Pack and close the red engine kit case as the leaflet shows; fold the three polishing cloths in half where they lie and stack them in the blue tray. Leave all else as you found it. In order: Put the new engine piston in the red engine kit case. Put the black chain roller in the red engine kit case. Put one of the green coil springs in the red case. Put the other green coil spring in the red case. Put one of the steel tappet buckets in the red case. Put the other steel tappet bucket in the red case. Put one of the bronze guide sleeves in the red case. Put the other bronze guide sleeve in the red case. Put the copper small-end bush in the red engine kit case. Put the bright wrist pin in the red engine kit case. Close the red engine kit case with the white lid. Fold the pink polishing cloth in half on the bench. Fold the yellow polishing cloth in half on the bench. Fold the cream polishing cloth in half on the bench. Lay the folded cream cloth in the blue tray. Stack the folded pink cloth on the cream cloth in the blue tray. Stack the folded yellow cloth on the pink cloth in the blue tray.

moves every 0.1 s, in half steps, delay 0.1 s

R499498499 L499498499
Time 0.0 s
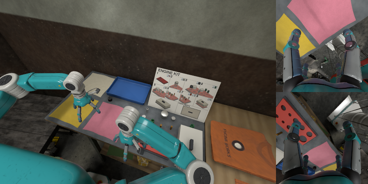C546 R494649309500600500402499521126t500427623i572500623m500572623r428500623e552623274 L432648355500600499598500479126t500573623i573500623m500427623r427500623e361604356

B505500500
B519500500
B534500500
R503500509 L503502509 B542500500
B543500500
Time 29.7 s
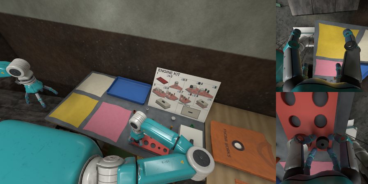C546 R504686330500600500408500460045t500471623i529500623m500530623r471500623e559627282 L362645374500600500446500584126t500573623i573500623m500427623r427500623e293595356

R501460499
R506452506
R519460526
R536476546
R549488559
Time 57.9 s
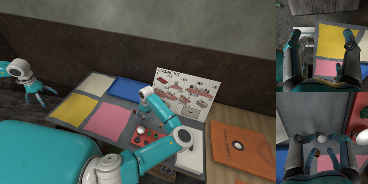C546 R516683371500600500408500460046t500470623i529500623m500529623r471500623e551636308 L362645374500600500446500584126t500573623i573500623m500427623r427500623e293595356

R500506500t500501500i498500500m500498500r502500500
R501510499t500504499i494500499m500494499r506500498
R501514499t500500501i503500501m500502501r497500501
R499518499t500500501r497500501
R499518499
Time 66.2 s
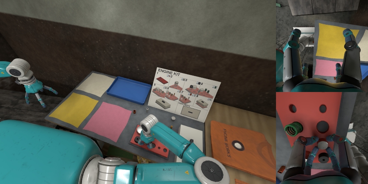C546 R518688326500600500408500460041t500474623i527500623m500528623r473500623e559615269 L362645374500600500446500584126t500573623i573500623m500427623r427500623e293595356

hold
Rm500502500
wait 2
R499494499t500499500i502500500m500502500r499500500
R499488499
R500478500t500499500i501500500m500499500
R500466500m500497500
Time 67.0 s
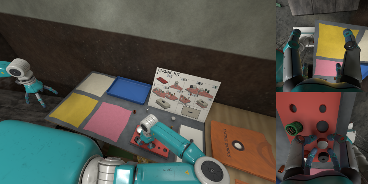C546 R518687326500600500408500460046t500472623i529500623m500532623r472500623e559614269 L362645374500600500446500584126t500573623i573500623m500427623r427500623e293595356

R501452501
R510446507
R531458526
R553476543
R566490556501500501500
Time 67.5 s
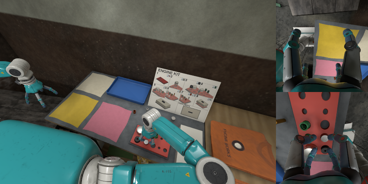C546 R522676330501600500408501460044t500472623i529500623m500529623r471500623e558609268 L362645374500600500446500584126t500573623i573500623m500427623r427500623e293595356

R570496560
R571498559
R571496559
R571496559500500500500
R570496560
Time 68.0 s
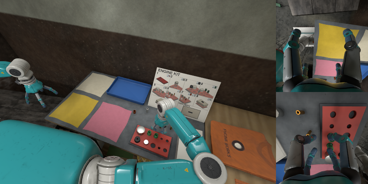C546 R542675346500600500408500460044t500472623i529500623m500528623r471500623e559619277 L362645374500600500446500584126t500573623i573500623m500427623r427500623e293595356

R570498560e497530551
R571498559e494524556
R569498556
R563500553
R553508543
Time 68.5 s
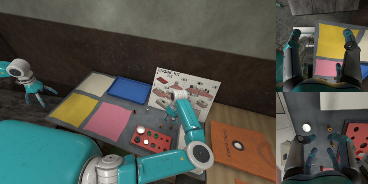C546 R561676363500600500408500460044t500472623i529500623m500528623r471500623e557626292 L362645374500600500446500584126t500573623i573500623m500427623r427500623e293594356

R539518532
R524524519
R511524509
R504516501
R501508499
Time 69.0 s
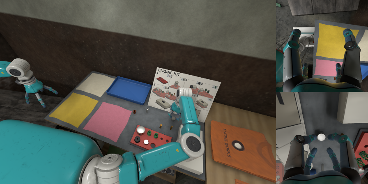C546 R568681369500600500408500460044t500472623i529500623m500528623r471500623e556630297 L362645374500600500446500584126t500573623i573500623m500427623r427500623e293594356

hold
R499500499
hold
hold
hold
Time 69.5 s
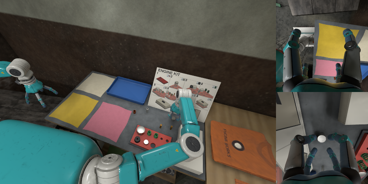C546 R568683369501600500408501460043t500472623i529500623m500528623r471500623e556630297 L362645374500600500446500584126t500573623i573500623m500427623r427500623e293594356

Rt500501500i499500500m500499500r501500500
R501502499
R501510499
R500516500
R500520500
R499522499
R499520499
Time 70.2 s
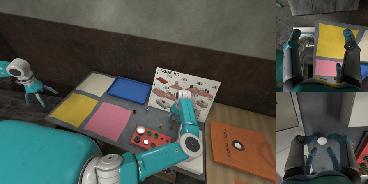C546 R569687369501600500408501460042t500473623i528500623m500528623r472500623e555632298 L362645374500600500446500584126t500573623i573500623m500427623r427500623e293594356

R499514499
R501508499
R501502499
R499500499
R499498499
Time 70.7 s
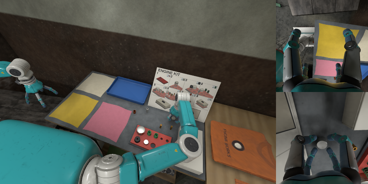C546 R569690369500600500408500460042t500473623i528500623m500528623r472500623e555634298 L362645374500600500446500584126t500573623i573500623m500427623r427500623e293594356

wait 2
Rt500505500i496500500m500496500r504500500
hold
Rt500505500i496500500m500496500r504500500
Rt500505500i496500500m500496500r504500500
Rt500505500i496500500m500496500r504500500
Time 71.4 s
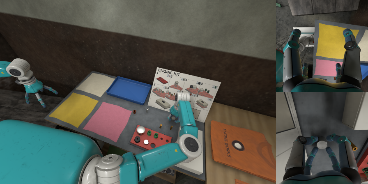C546 R568690369500600500408500460033t500478623i524500623m500524623r476500623e555634298 L362645374500600500446500584126t500573623i573500623m500427623r427500623e293594356

Rt500505500i496500500m500496500r504500500
Rt500505500i495500500m500496500r505500500
Ri495500500m500496500r505500500
Rt500500499i495500500m500501500r505500500
Rt500503499i498500499m500497499r502500499
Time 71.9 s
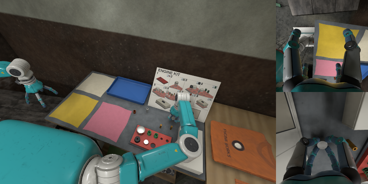C546 R568690369501600500408501460025t500483624i519500624m500521624r481500624e555634298 L362645374500600500446500584126t500573623i573500623m500427623r427500623e293594356

Rt500507497i493500497m500491497r507500497
Rt500511496i488500494m500486494r512500494
Rt500510495i487500493m500485493r513500493
hold
Ri488500494m500486494r512500494
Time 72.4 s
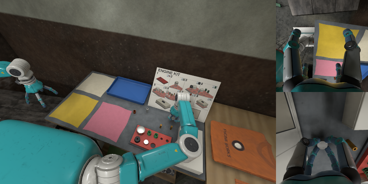C546 R569690369501600500408501460022t500484623i518500622m500520623r482500622e555634298 L362645374500600500446500584126t500573623i573500623m500427623r427500623e293594356

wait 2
R500494500
R500490500
R499482499
R500472497
R500462497
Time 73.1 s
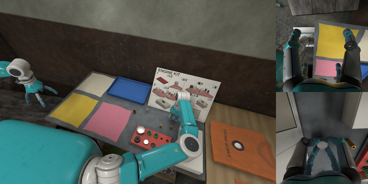C546 R569687369501600500408501460022t500484623i518500622m500520623r482500622e555632298 L362645374500600500446500584126t500573623i573500623m500427623r427500623e293594356

R497452497
R489446489
R480446477
R468466459
R455486446
